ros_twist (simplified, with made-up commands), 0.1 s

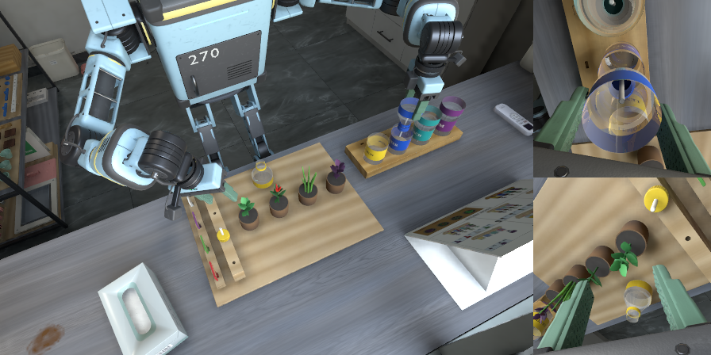R 537 -165 217, 0 35 -94, -49 -82 -30, 56. L 486 424 202, 0 -1 -100, 94 -35 1, 61. Base. Camera 960 -186 841, -56 18 -81, 40 91 -7

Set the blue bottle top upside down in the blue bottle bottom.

right_twist: {linear: {x: 0.039, y: -0.050, z: -0.046}, angular: {x: -0.76, y: -0.42, z: 1.68}}
right_gripper: {position: 0.056}
left_twist: {linear: {x: -0.001, y: -0.003, z: -0.081}, angular: {x: 0.00, y: 0.00, z: 0.00}}
left_gripper: {position: 0.058}
cmd_vel: {linear: {x: 0.000, y: 0.000}, angular: {z: 0.00}}
